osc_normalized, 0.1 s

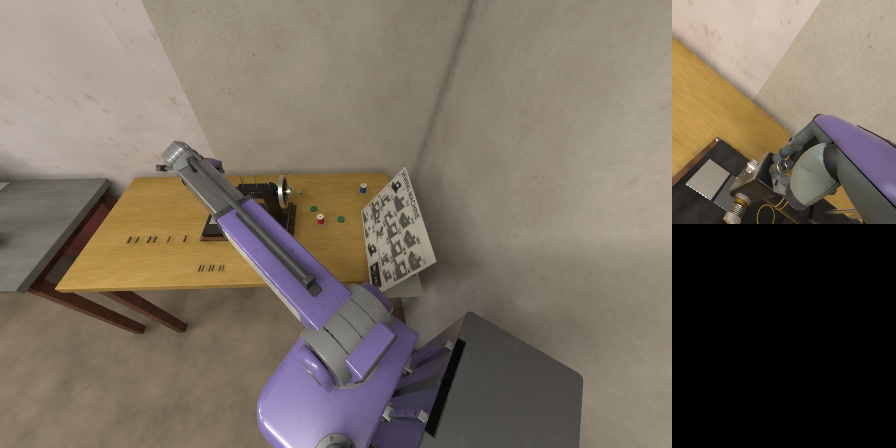R 770 -183 1047, 0 0 -100, 61 -80 0, 9, tips 13 36 121, 24 60 122, 5 59 122, -8 30 75, -17 31 66. Base. Head -55 52. Camera 0 109 1669, 35 -50 -79, -82 -58 0

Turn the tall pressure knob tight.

[0.000, 0.000, 0.000, 0.003, -0.002, -0.324, 1.00, 0.002, -0.018, 0.006, 0.002, 0.007, -0.001, 0.000, 0.000, 0.000, 0.000, 0.000, 0.000, 0.004, -0.002, -0.007, 0.000, 0.000, 0.000, 0.000, 0.000]
